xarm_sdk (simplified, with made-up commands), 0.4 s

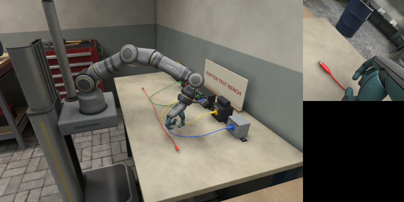R 401 -327 55, 2 -10 -99, -100 -10 -1, 10, tips 15 23 91, 15 55 91, 5 36 62. Base. Camera 153 -922 535, 21 85 -47, 97 -26 -3
arm.set_servo_cartesian([401.1, -327.4, 54.6, -179.5, -5.9, -84.5])
arm.set_gripper_position(105)
arm.move_thumb(14.7, 23.1, 90.8)
arm.move_index(14.7, 55.0, 91.2)
arm.move_middle(5.4, 36.3, 62.4)
base.move(0.0, 0.0, 0.0)

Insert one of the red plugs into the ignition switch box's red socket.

arm.set_servo_cartesian([385.3, -350.3, 51.9, -179.9, -6.5, -89.5])
arm.set_gripper_position(106)
arm.move_thumb(15.3, 22.5, 91.0)
arm.move_index(14.7, 54.9, 91.3)
arm.move_middle(5.4, 36.4, 61.9)
base.move(0.0, -0.2, 0.0)
